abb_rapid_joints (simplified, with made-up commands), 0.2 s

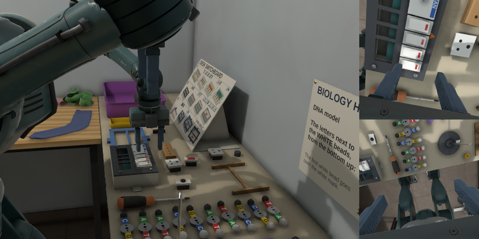R joints 121 25 -87 106 -59 97 -96, 349 -51 389, 0 0 -100, 0 -100 0, 110. L joints 94 53 -111 116 -96 73 154, 397 217 114, 0 0 -100, 100 1 0, 55. Torso joints 408. Base. Camera 244 -726 562, 24 91 -35, 97 -24 4
T_ROB_R: MoveAbsJ [120.6,25.3,-87.3,106.1,-58.8,96.8,-96.5], v10, fine, tool0;
T_ROB_R: g_MoveTo 110.0;
T_ROB_L: MoveAbsJ [93.9,53.1,-110.5,116.3,-95.8,73.2,154.2], v10, fine, tool0;
T_ROB_L: g_MoveTo 54.8;
Set_torso [407.7];
Set_base [0.0,0.0,0.0];

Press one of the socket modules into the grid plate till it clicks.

T_ROB_R: MoveAbsJ [120.6,25.2,-87.3,106.1,-58.8,96.8,-96.5], v10, fine, tool0;
T_ROB_L: MoveAbsJ [94.7,52.5,-108.4,106.7,-91.4,75.2,146.4], v300, fine, tool0;
Set_base [-0.1,0.0,0.0];
